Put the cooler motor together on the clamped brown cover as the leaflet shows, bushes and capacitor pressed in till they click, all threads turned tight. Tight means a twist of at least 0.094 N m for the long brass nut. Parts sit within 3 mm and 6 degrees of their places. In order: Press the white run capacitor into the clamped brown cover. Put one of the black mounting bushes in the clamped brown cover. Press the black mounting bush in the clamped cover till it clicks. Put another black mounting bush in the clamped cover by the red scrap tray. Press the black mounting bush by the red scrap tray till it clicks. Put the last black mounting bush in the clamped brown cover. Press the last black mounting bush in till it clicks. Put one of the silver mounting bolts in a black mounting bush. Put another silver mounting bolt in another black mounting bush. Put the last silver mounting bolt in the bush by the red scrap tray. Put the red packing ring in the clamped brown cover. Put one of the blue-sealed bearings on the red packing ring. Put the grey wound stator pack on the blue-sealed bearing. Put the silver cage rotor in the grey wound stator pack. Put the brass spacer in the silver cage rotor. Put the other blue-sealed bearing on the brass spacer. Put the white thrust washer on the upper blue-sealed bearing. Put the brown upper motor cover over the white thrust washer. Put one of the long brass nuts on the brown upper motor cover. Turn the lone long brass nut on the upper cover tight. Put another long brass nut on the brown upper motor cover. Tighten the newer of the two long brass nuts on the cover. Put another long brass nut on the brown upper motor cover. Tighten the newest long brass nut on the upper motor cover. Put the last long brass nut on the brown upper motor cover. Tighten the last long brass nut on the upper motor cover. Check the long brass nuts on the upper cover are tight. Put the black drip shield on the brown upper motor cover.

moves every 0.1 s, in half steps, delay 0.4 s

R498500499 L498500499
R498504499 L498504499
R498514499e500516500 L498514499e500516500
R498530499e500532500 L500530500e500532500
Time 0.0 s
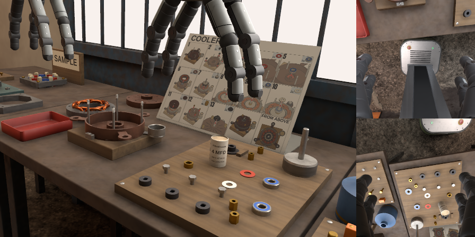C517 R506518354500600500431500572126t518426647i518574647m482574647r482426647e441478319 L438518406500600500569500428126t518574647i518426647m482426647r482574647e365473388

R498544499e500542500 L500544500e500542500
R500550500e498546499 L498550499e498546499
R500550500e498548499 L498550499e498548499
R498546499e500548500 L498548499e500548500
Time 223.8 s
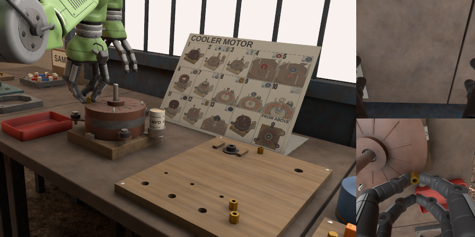C517 R445551455491598515411499454007t518488646i518511646m482506645r482495645e438507370 L448545529500600500421500562126t519586639i518414639m482414639r482587639e401497469

R512498489500612500500
R509498486500610500500
R507498486498610499500
R504498482498612499500
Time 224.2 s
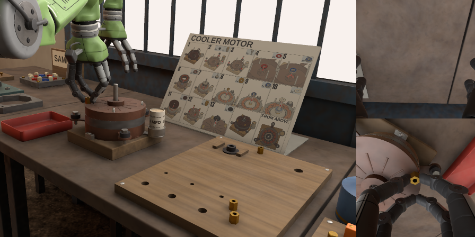C517 R448551455505599516406499535007t518488646i518511647m482506645r482495645e437505370 L448545529500600500421500562126t519586639i518414639m482414639r482587639e401497469

R502498482500612500500
R498498482500612500500
R495498483500612500500e502484526
R493498485499610502500e502490524 Le502504501
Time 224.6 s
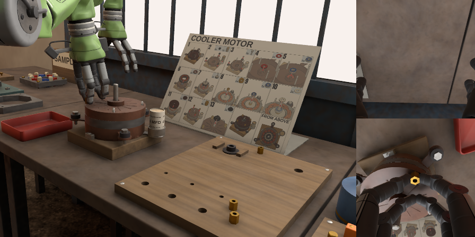C517 R451551453516599506463500593007t518488646i518511647m482506645r482495645e437500372 L448545529500600500421500562126t519586639i518414639m482414639r482587639e401497469

R490498486499610502500e503492522
R488498487500612500500e503490520 Le502502501
R487498489500612500500e505490515 Le502504501
R486498493500612500500e506490513 Le502504501
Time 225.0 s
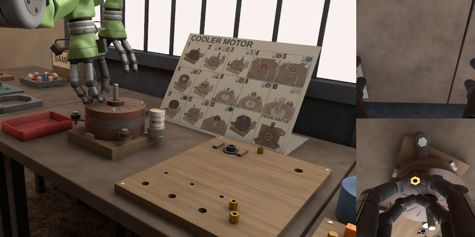C517 R451551449516598494534500594007t518488646i518511647m482506645r482495645e437496376 L448545529500600500421500562126t519586639i518414639m482414639r482587639e401498469

R485498495499604502500e506498508
R491498497500566500500
R494498498500524500500
hold
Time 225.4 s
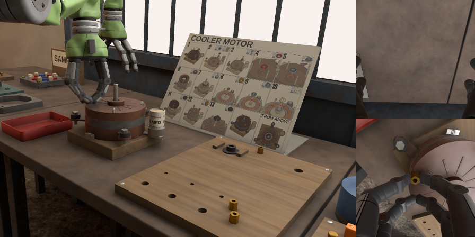C517 R448551447505599484596500529007t518488646i518511647m482506645r482495645e438494380 L448545529500600500421500562126t519586639i518414639m482414639r482587639e401498469

hold
Rt500510496i500484493m500487494r500513494
R499496497502500501500t500503499i500494498m500496498r500504498
R499494497t500499500i500501500m500501500r500499500
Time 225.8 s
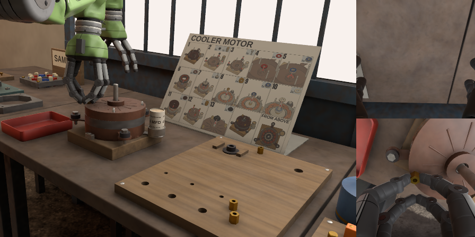C517 R447551446498598483599500489007t518488646i518511647m482506645r482495645e439494381 L448545529500600500421500562126t519586639i518414639m482414639r482587639e401499469

R499490497500500500500t500499500i500501500m500501500r500499500
R499486497t500498500i500501500m500502500r500499500
R501484498500492500500t500498500i500501500m500502500r500498500
R504488499500454500500t500494500i500505499m500507500r500493500
R511496500500412500500t500496500m500509500r500490500
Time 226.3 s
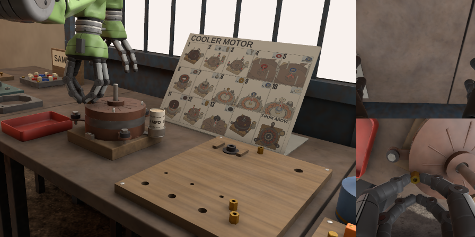C517 R447551446497599483599501488010t518487646i518513647m482507646r482494646e439494380 L448545529500600500421500562126t519586639i518414639m482414639r482587639e401499469

R512500502500390500500t500498500m500508501r500491501
R511500504502386501500m500506501
R511498506503386499500
R508498507501386498500r500498500
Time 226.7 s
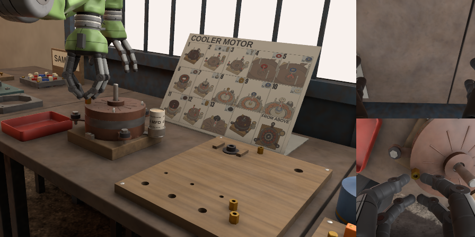C517 R447548447501599483599501511018t518482646i518516647m482511646r482489646e438494381 L448545529500600500421500562126t519586639i518414639m482414639r482587639e401499470

R507500509501386498500r500499500
R504500512500386500500e498544487 Le500498500
R500500513500386500500
R496498511500386500500
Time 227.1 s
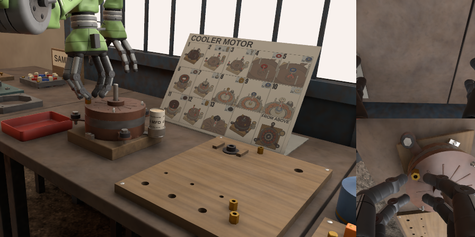C517 R450548448512599489566500575022t518481646i518519647m482518646r482482647e437499379 L448545529500600500421500562126t519586639i518414639m482414639r482587639e401499470

R494498511500386500500
R490500509501386498500
R489500507501386498500
R488498504500386500500
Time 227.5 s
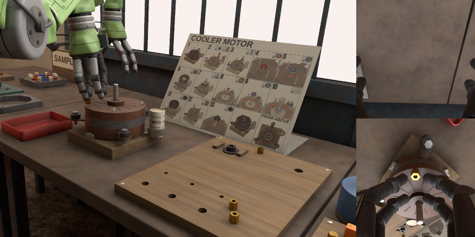C517 R451549451516599502487500599022t518481646i518519647m482519647r482481647e437508376 L448545529500600500421500562126t519586639i518414639m482414639r482587639e401499469

R487500502500386500500
R485500499500386500500
R486498497502388501500
R487500495502388501500
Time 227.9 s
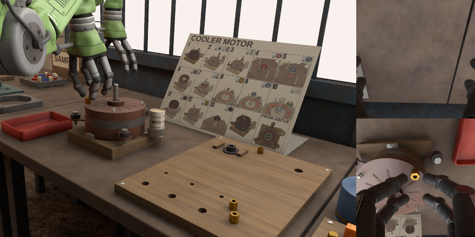C517 R449548454508598515411500546022t518481646i518519647m482519647r482481647e437514373 L448545529500600500421500562126t519586639i518414639m482414639r482587639e401498469

R486510491500386500500
R489518490500394500500
R494514492500434500500
R498504495501476498500
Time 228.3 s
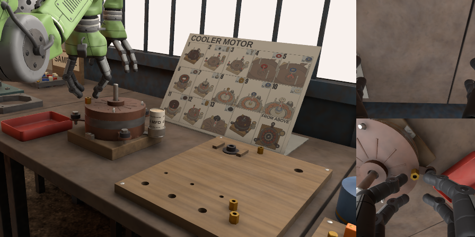C517 R446548454493598517407499465022t518481646i518519647m482519647r482481647e438515374 L448545529500600500421500562126t519586639i518414639m482414639r482587639e401498469

R499500497
hold
Rt500502500i500497500m500497500r500503500
Rt500505500i500495500m500495500r500505500
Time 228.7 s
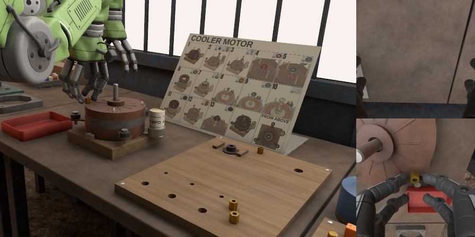C517 R444551453485598510443499418022t518481646i518519647m482519647r482481647e439516376 L448545529500600500421500562126t519586639i518414639m482414639r482587639e401498469

R499500497r500505500
Rt500505500i500495500m500495500r500505500
R499500497t500505500i500495500m500495500r500505500
Rt500499500i500495500m500495500r500505500
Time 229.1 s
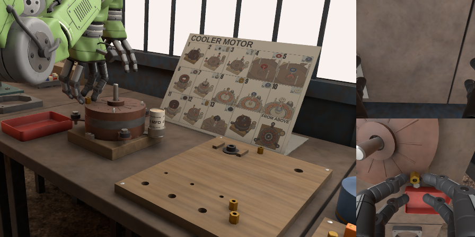C517 R444551453486598510445500417019t518482646i518518647m482518647r482483647e439516376 L448545529500600500421500562126t519586639i518414639m482414639r482587639e401498469

Ri500499500m500495500r500505500
Ri500500499m500495500r500505500
Rm500495500r500505500
Rt500504499i500493498m500496498r500504498
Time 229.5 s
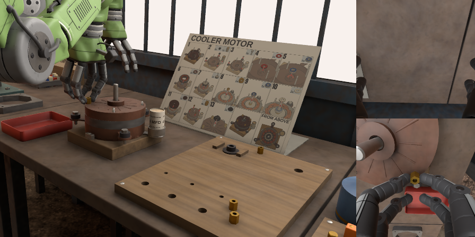C517 R444551453486598510444500417010t518487647i518513647m482512647r482488647e439516376 L448545529500600500421500562126t519586639i518414639m482414639r482587639e401498469

R500500500500508500500t500510496i500485495m500489494r500511494
R503498503500546500500t500514494i500479491m500482490r500518490
R508498507502588501500t500514494i500479490r500518490
R513498507502608501500m500483491
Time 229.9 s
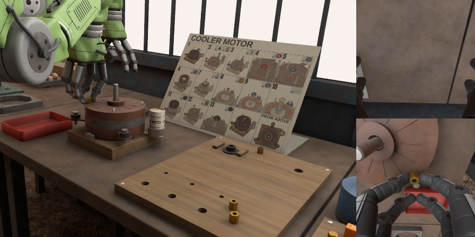C517 R443551453486598510444500417012t518485647i518513646m482507647r482493647e439516376 L448545529500600500421500562126t519586639i518414639m482414639r482587639e401498469

R513498505500610500500
R513498500500610500500
R513498498500610500500
R515498495500612500500
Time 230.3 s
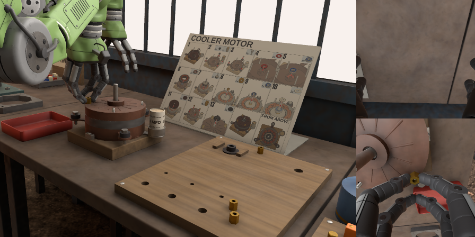C517 R444551454489598514420500440007t518487646i518511646m482506646r482495646e438516374 L448545529500600500421500562126t519586639i518414639m482414639r482587639e401498469

R512498491500612500500
R510498489500612500500
R509498486500612500500
R505498485500612500500
